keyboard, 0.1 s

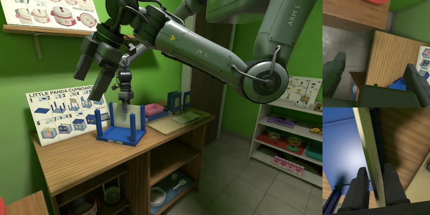R -210 354 961, 0 100 0, 27 0 96, 26. L -193 90 429, -51 86 0, -63 -37 68, 94. Base. Camera 500, 1 33 94, 100 -2 0

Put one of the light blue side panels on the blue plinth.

R> d1 r19
